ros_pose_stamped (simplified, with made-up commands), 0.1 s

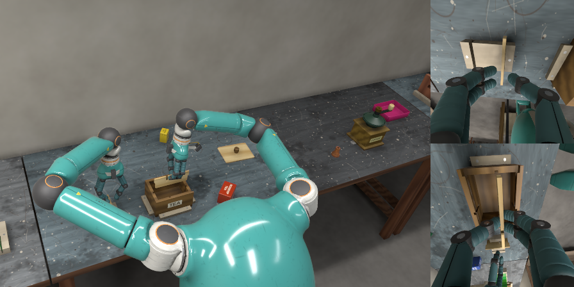R 427 42 150, -7 18 -98, -100 2 7, 0, tips 0 -9 144, 12 7 146, -12 7 146. L 453 259 93, -19 6 -98, -2 -100 -6, 17, tips 0 18 145, 12 -17 147, -12 -17 146. Base. Camera -531 525 1227, 63 -43 -65, -46 -88 12
right_pose: {position: {x: 0.4268, y: 0.0419, z: 0.1504}, orientation: {x: -0.696, y: 0.711, z: 0.090, w: 0.039}}
right_gripper: {position: 0.0000}
right_thumb: {thumb_x: 0.0000, thumb_y: -0.0093, thumb_z: 0.1443}
right_index: {index_x: 0.0115, index_y: 0.0071, index_z: 0.1460}
right_middle: {middle_x: -0.0115, middle_y: 0.0072, middle_z: 0.1461}
left_pose: {position: {x: 0.4528, y: 0.2592, z: 0.0932}, orientation: {x: -0.995, y: 0.008, z: 0.095, w: 0.031}}
left_gripper: {position: 0.0173}
left_thumb: {thumb_x: 0.0000, thumb_y: 0.0176, thumb_z: 0.1453}
left_index: {index_x: 0.0115, index_y: -0.0167, index_z: 0.1466}
left_middle: {middle_x: -0.0115, middle_y: -0.0169, middle_z: 0.1461}
base: {forward: 0.0000, left: 0.0000, turn_left: 0.000}

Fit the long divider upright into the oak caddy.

right_pose: {position: {x: 0.4282, y: 0.0437, z: 0.1415}, orientation: {x: -0.696, y: 0.711, z: 0.090, w: 0.039}}
right_thumb: {thumb_x: 0.0000, thumb_y: 0.0138, thumb_z: 0.1312}
right_index: {index_x: 0.0115, index_y: -0.0119, index_z: 0.1359}
right_middle: {middle_x: -0.0115, middle_y: -0.0136, middle_z: 0.1352}
left_pose: {position: {x: 0.4529, y: 0.2591, z: 0.0934}, orientation: {x: -0.995, y: 0.008, z: 0.094, w: 0.031}}
left_gripper: {position: 0.0180}
left_thumb: {thumb_x: 0.0000, thumb_y: 0.0179, thumb_z: 0.1454}
left_index: {index_x: 0.0115, index_y: -0.0173, index_z: 0.1462}
left_middle: {middle_x: -0.0115, middle_y: -0.0173, middle_z: 0.1462}
